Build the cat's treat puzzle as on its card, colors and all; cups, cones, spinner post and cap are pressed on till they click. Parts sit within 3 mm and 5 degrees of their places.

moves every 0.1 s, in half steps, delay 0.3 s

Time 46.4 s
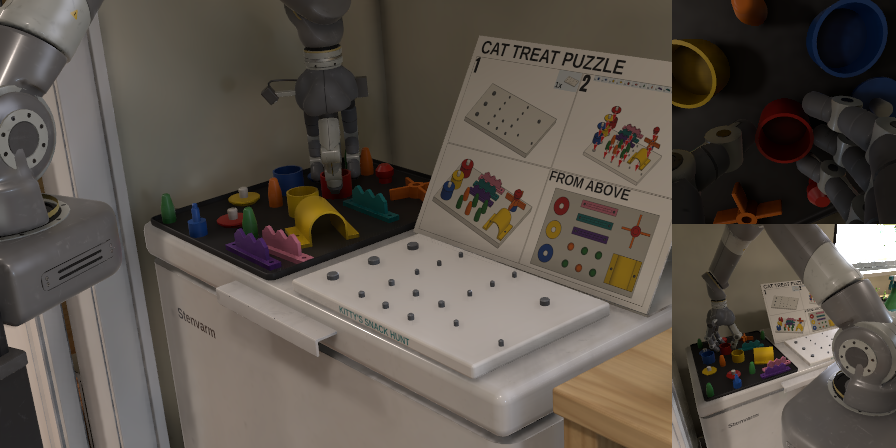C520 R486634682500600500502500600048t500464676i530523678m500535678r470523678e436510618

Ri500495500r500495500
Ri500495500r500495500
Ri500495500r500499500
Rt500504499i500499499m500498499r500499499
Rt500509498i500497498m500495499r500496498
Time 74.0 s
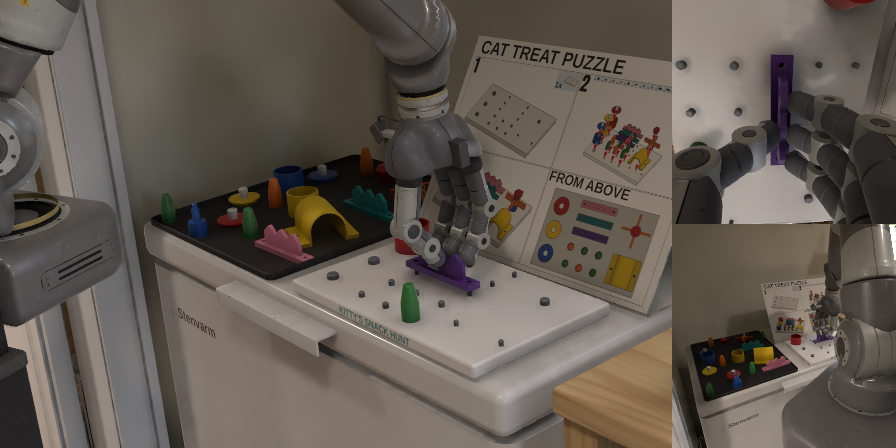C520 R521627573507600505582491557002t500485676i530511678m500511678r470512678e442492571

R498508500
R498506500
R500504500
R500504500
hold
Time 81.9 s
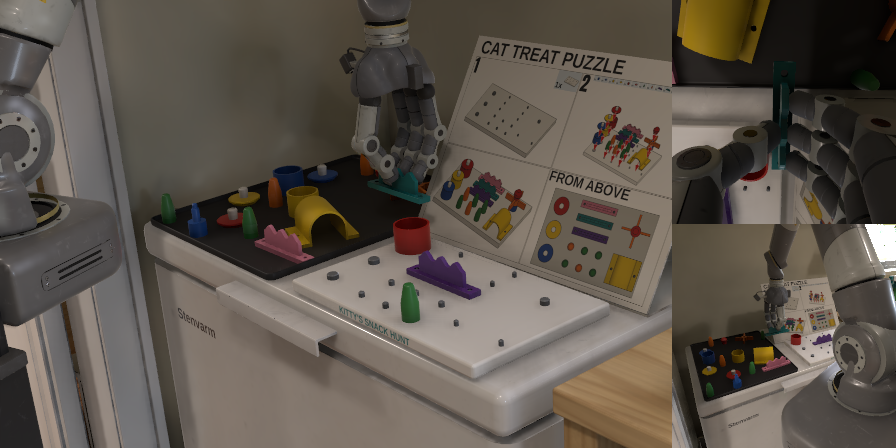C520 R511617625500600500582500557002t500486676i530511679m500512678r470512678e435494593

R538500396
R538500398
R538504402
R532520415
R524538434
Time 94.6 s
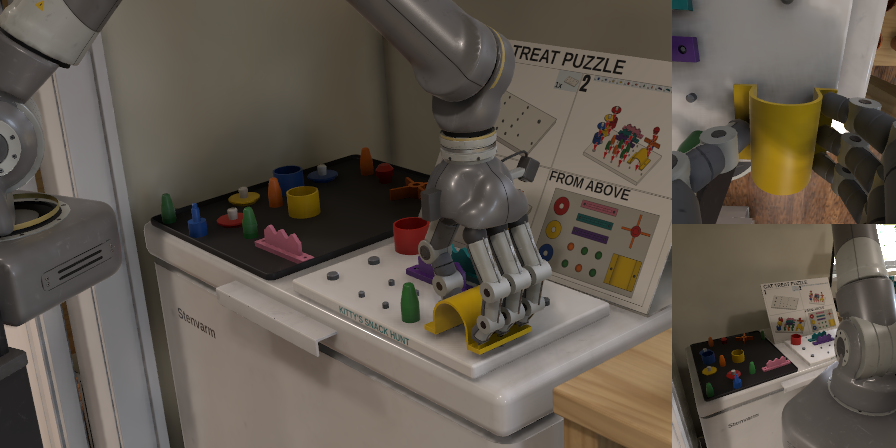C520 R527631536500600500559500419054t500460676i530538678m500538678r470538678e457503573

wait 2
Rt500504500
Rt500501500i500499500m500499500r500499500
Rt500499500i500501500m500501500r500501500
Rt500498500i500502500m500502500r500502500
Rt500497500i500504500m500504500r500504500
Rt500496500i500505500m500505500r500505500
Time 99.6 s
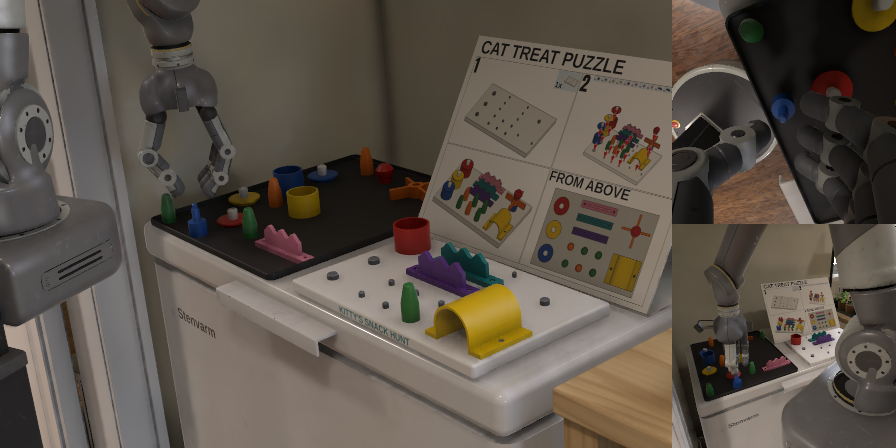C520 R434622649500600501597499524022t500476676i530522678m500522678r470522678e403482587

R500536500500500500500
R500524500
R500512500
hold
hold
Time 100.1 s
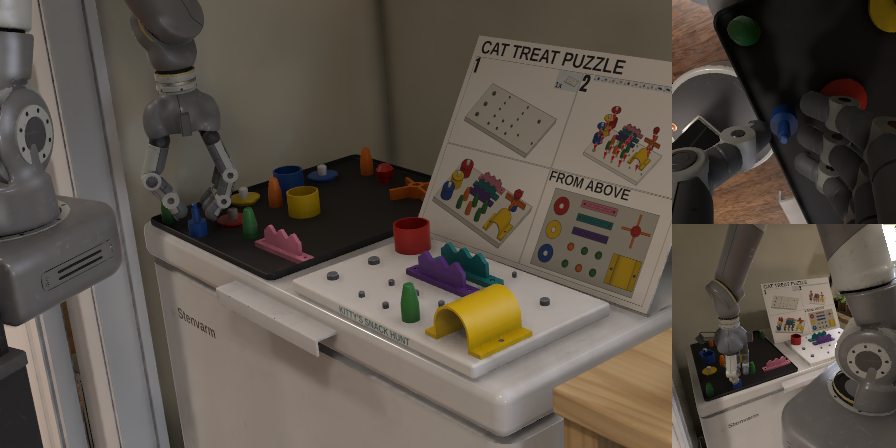C520 R433632650500600500597500524022t500476676i530522678m500522678r470522678e405485594

Rt500505500i500496500m500496500r500496500
Ri500495500r500495500
Rt500505500i500495500m500496500
Rt500505500i500495500m500496500r500495500
Rt500505500i500495500m500496500r500495500
Rt500505500i500495500m500496500r500495500
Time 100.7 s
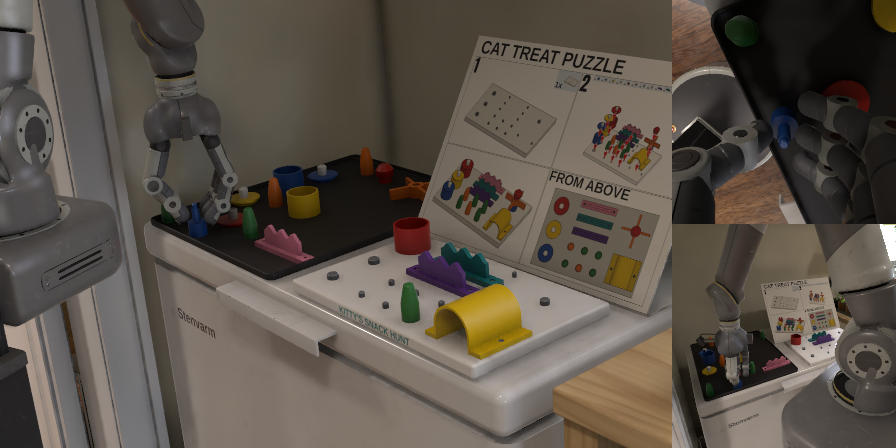C520 R433632650500600500597500524018t500478676i530520678m500520678r470520678e406485595

Rt500501500i500495500m500501500r500495500
Ri500495500m500501500r500495500
Ri500495500r500495500
Rt500503499i500500499m500498500r500500499
Rt500506498i500500499m500497499r500500499
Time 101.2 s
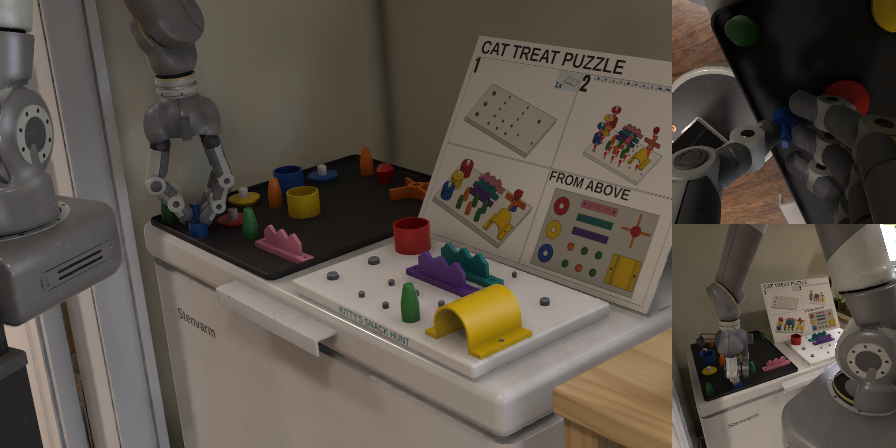C520 R433632650500600500597500524009t500484676i530512678m500516678r470512678e406485595

Rt500508497i500499499m500495499r500499499
Rm500495498
Rm500494498
hold
hold
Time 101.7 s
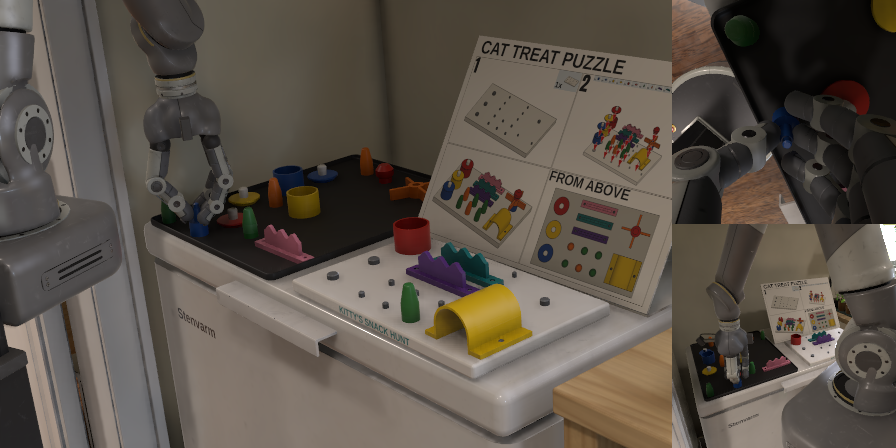C520 R433632650500600500597500524008t500486676i530509677m500517678r470509677e406485595

R500482498
R504462496
R513440489500496500500
R527432477500494500500
R549442459500492500500
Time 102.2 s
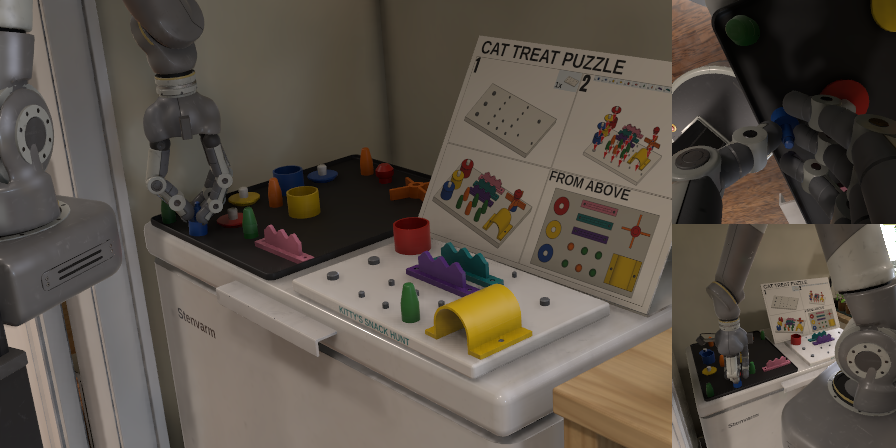C520 R433632650500600500597500524007t500487675i530508677m500518679r470508677e405485594

R567460443498490502500
R578480437498490502500
R580494435498490500500
R580500433498490500500
R580502433500490500500
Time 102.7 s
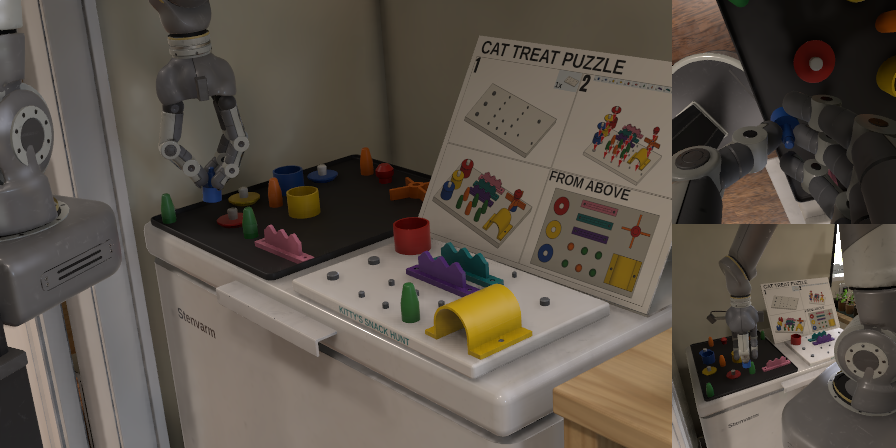C520 R444616641500600501596500530007t500487675i530508677m500518679r470508677e403480580

R582502433500490500500
R582500433498490498500
R580500433498490498500
R578500433498490500500
R580500433500490500500
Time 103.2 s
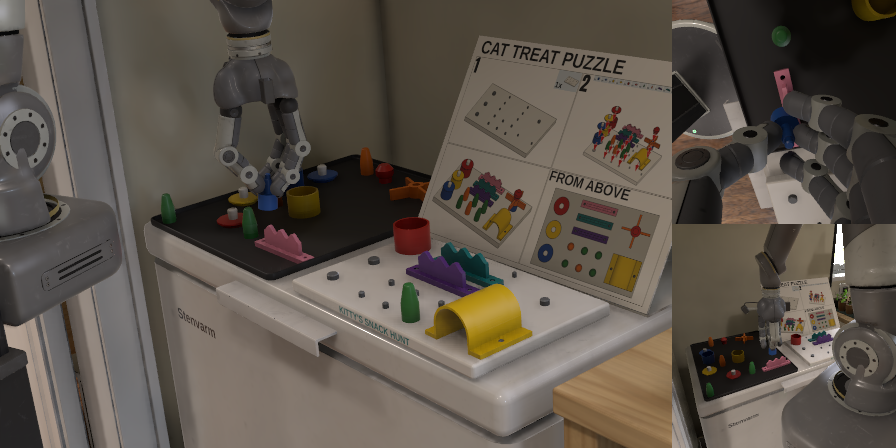C520 R466615623499600501592500539007t500487675i530508677m500518679r470508677e408481577

R582500433500490498500
R580500433498490498500
R578500433498490498500
R580500433500490498500t500504499m500493498
R580500433500490500500
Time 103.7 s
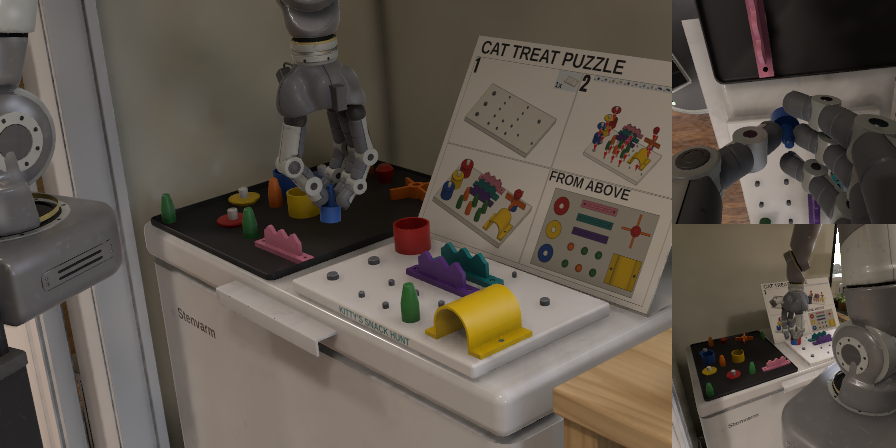C520 R488615604499600501588500548007t500487675i530508677m500518679r470508677e417483578

R580500433500492500500
R580500435498492498500
R580500433498492498500
R580500433500494498500t500505498i500499500m500492497r500499500
R580500433
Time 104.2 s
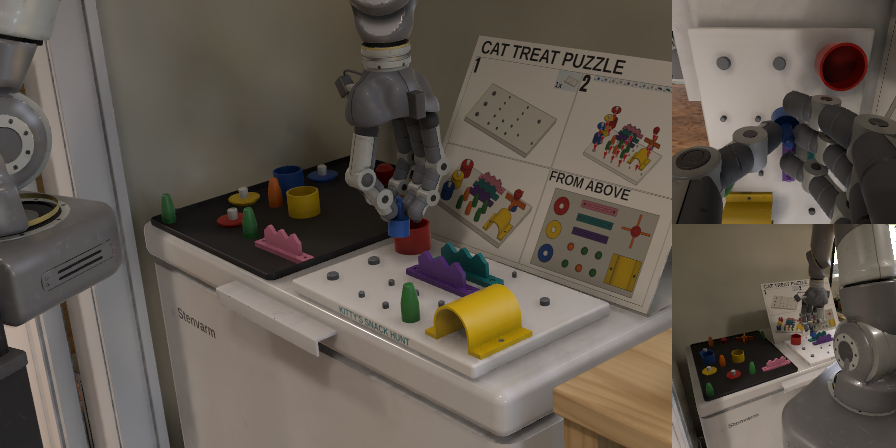C520 R510615585499600501583501556007t500487676i530508677m500518679r470508677e432488578

R580500433
R578504435
R576510434
R567524443
R553536456
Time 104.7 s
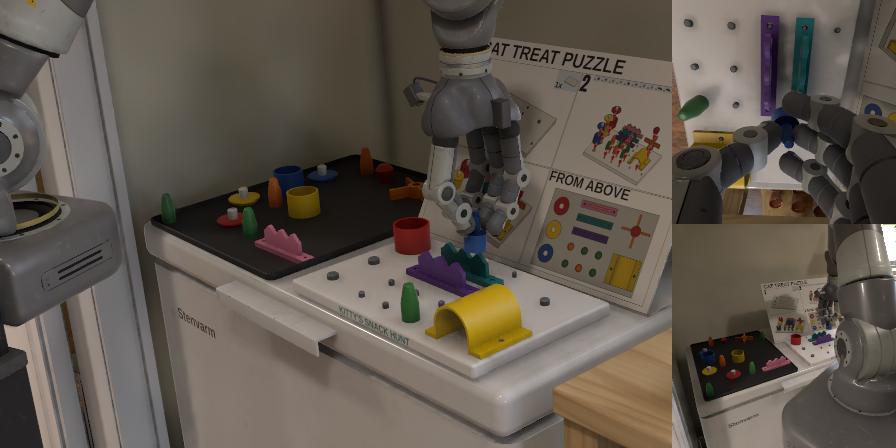C520 R533615567499600501580500559007t500487676i530507677m500517679r470507677e448497575

R531538475
R511532491
R500518502
hold
hold
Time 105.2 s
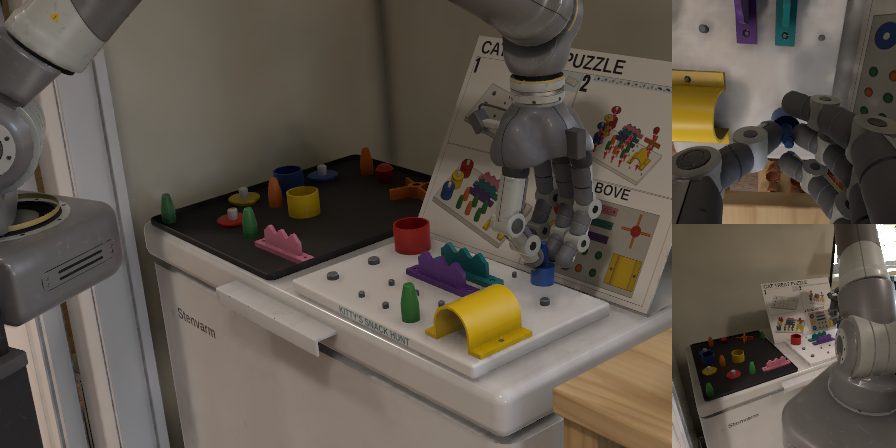C520 R549623553499600500580501559007t500487676i530507677m500517679r470507677e463508569

hold
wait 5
R500502500
R500508500
R500510500
R500510500
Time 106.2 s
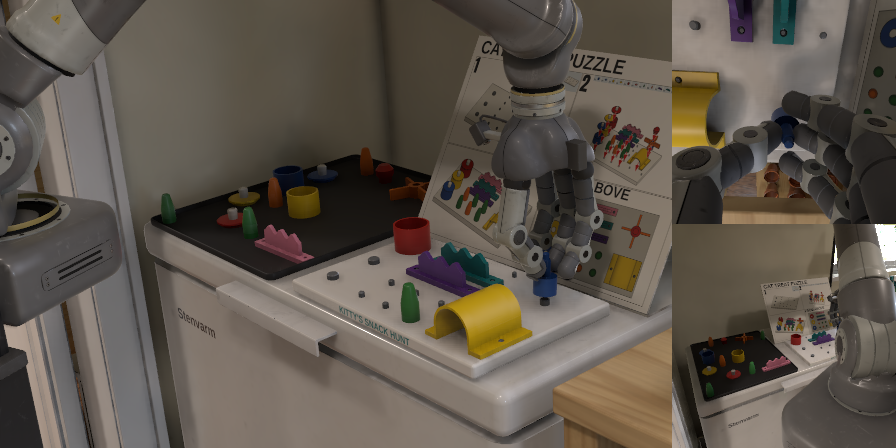C520 R549625553500600500580500559007t500487676i530507677m500517679r470507677e463509570

R498508500
R496510498
R496512498
R498514498
R498518500
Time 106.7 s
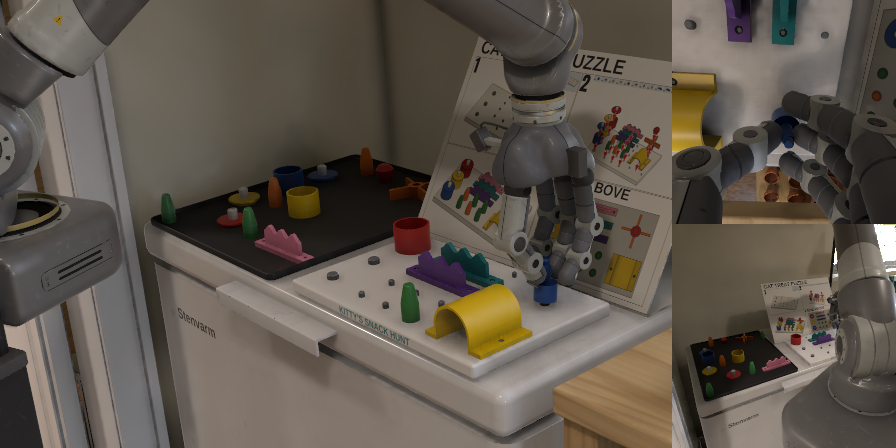C520 R549627553500600500580500559007t500487676i530507677m500517679r470507677e464510570

R498524500
R498524498
R498524500t500507498m500495500
R498524500
hold
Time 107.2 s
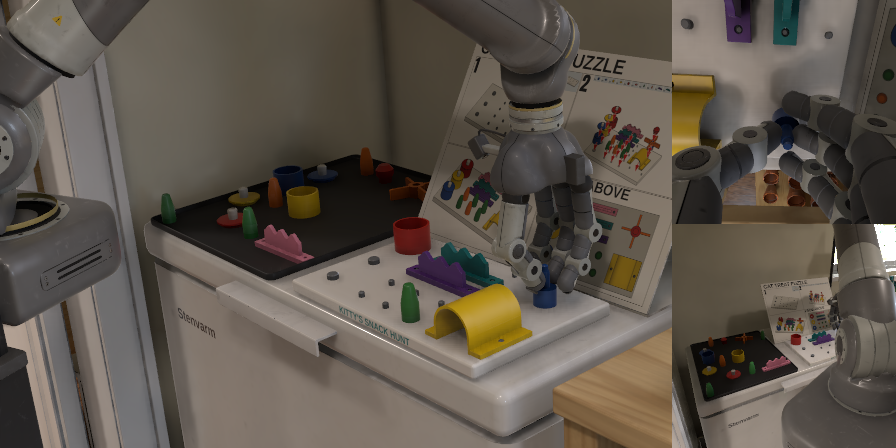C520 R548629553501600501580499559007t500486675i530507677m500517677r470507677e464510569

hold
R498512500
R498502500
R500496500
R500494500
hold
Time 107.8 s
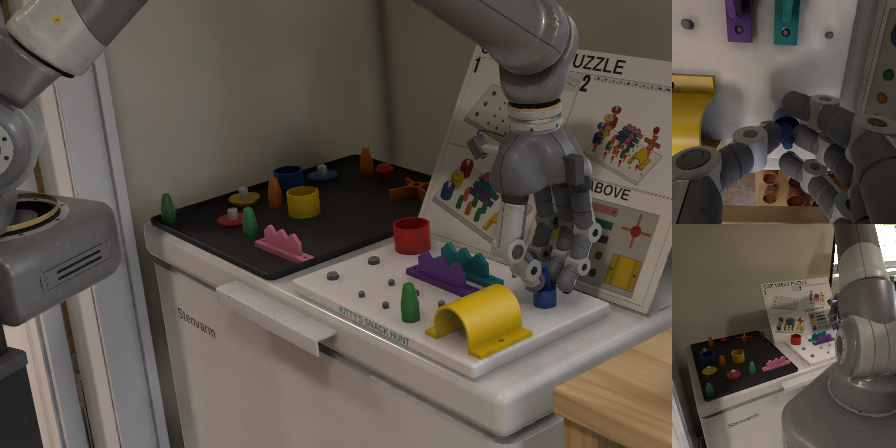C520 R548629553501600501580499559007t500487676i530507677m500517678r470507677e464510569

Ri500499500m500493498
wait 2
R500498500t500503499m500496499
R500500500t500501500i500501500m500501500
Rt500499500i500502500m500502500r500502500
Rt500497500i500504500m500503500r500503500
Rt500496499i500505500m500504500r500505500
Rt500492499i500511500m500506499r500510500
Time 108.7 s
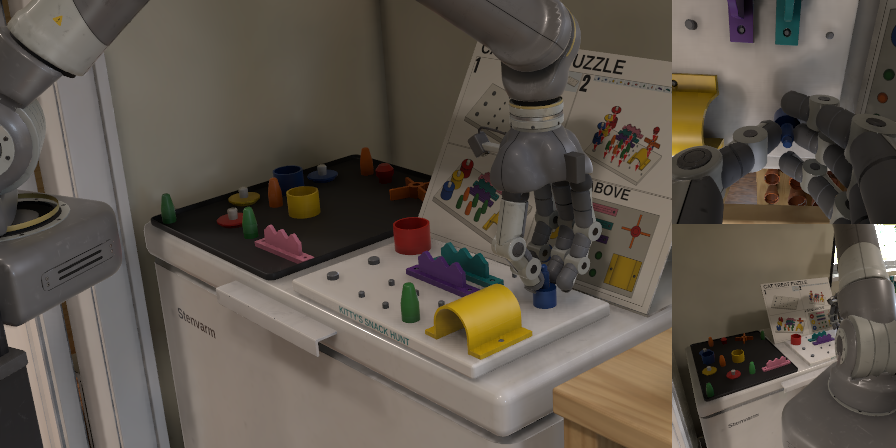C520 R548628553500600500580500559009t500486677i530506677m500518679r470507677e464510569

Ri500510501m500503500r500509501
Rt500495500m500499500r500507501
R500498500t500498500i500504501m500496500r500504501
R498482502
R491464507t500502500i500499500m500496499r500500501
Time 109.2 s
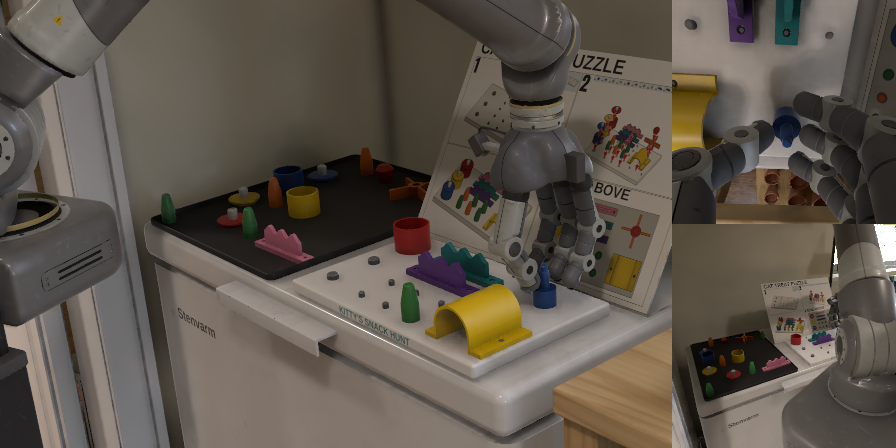C520 R548628553500600500580500559022t500479676i530517677m500524679r470517677e464510569

R469454525t500503499i500499500m500498499r500499500
R449454544t500502500m500498500r500499500
R431470560500498502500t500502499i500499500m500498500r500499499
R419486569500496502500t500499500i500501500m500501500r500499500e438456531
R417496571t500500501i500500501m500499500
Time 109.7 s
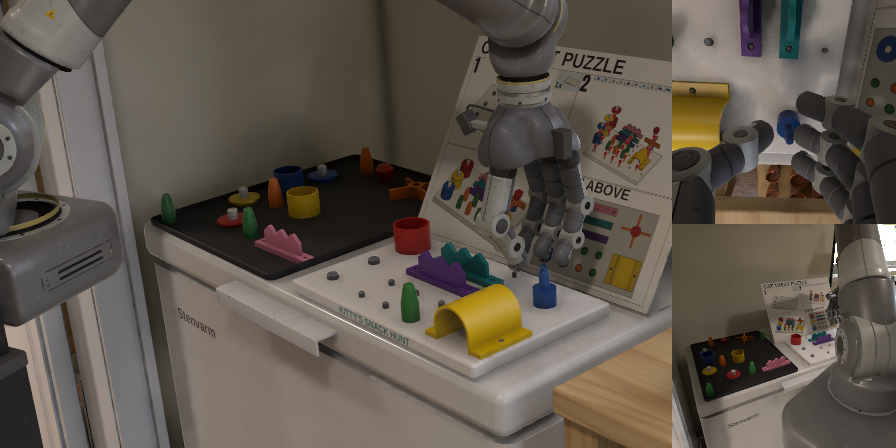C520 R544621556501600500580499559016t500479676i530519678m500519678r470519678e460505570

R417498573m500500501
R417500571500498502500i500499500m500499500
R417500571
R417500573500498502500
R417500571
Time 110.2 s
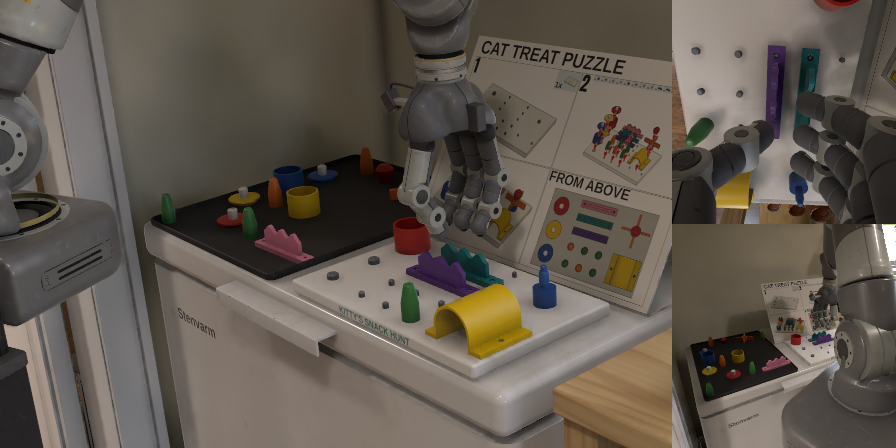C520 R522617575501600500579499561015t500479676i530519679m500518678r470518678e442493577

R417500571500498502500m500501500
R417500571500496502500
R417498571
R417498571
R417500571500498500500
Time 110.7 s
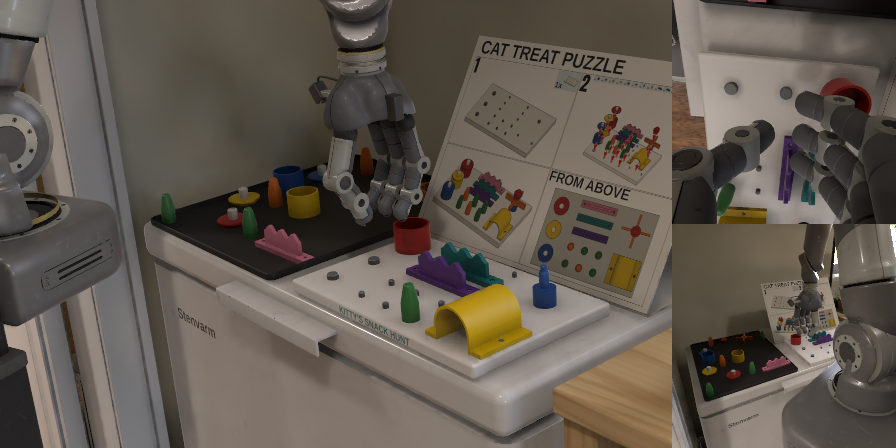C520 R499618595500600500578500563015t500480676i530518678m500518678r470518678e426486579

R418502569
R426506564502498502500
R435512557502498502500
R455518539
R475520521
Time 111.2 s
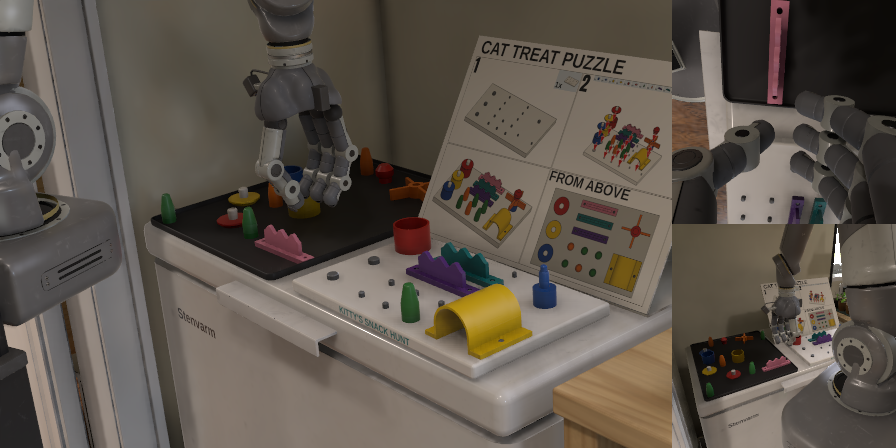C520 R476618615501600500577500564015t500480676i530518678m500518678r470518678e413482579

R491514507
hold
hold
hold
R500514500
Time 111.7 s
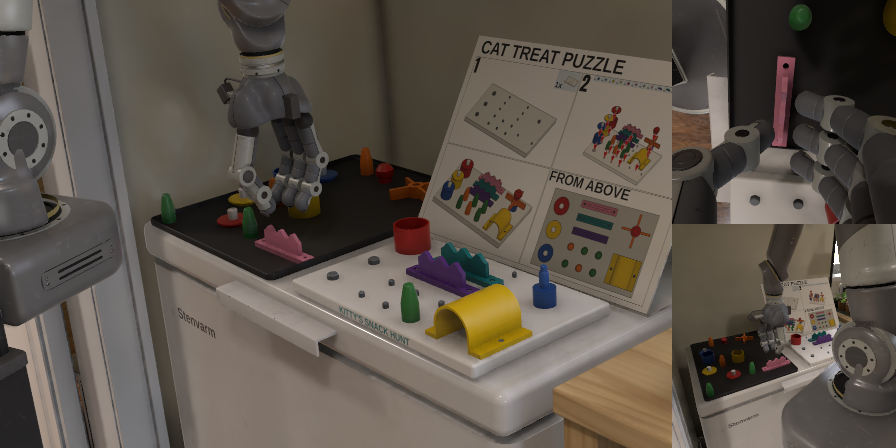C520 R468622622500600500577500564015t500480676i530518678m500518678r470518678e412482581

R498528498500502500500
R498540498500504500500
R500544500500504500500
R500538500
R500526500
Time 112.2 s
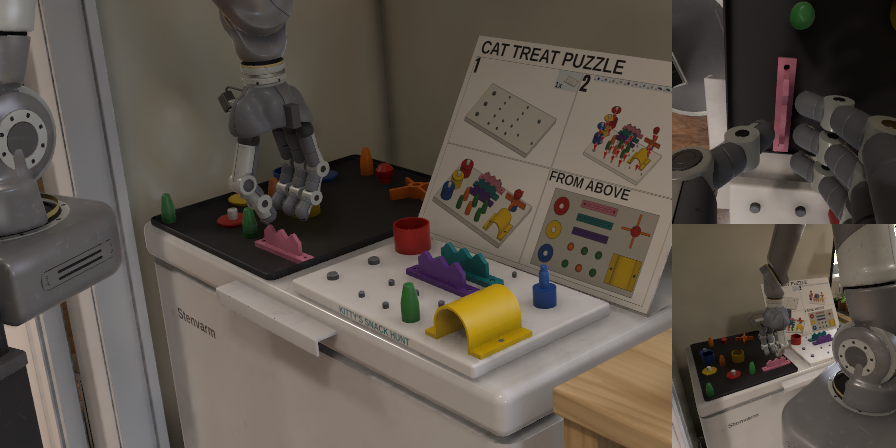C520 R468626622500600500577500564015t500480676i530518678m500518678r470518678e413483583

R500512498
R500504498
hold
Rt500505499i500496500m500496500r500496500
Rt500506499i500495500m500495500r500495500
